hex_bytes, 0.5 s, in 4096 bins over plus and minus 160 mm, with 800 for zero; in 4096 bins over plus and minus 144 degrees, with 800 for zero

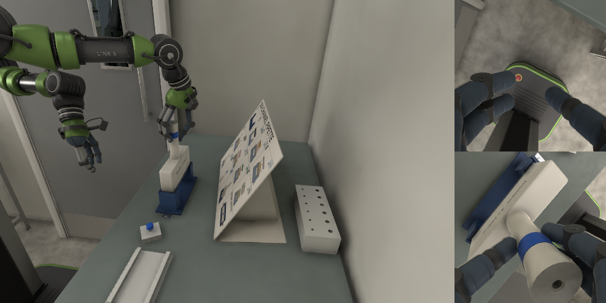R -149 321 686, -22 96 -17, -75 -28 -60, 20, tips 0 -19 145, 12 18 147, -12 19 147. L -404 414 673, 12 99 11, 23 8 -97, 26, tips 0 22 145, 12 -21 147, -12 -21 147. Base. Camera 533, 1 47 88, 100 -2 0

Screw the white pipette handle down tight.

7F78047FC80082278CC2780075582380089881780089881C800800800800800800CB1800800800800800800800800800800800800
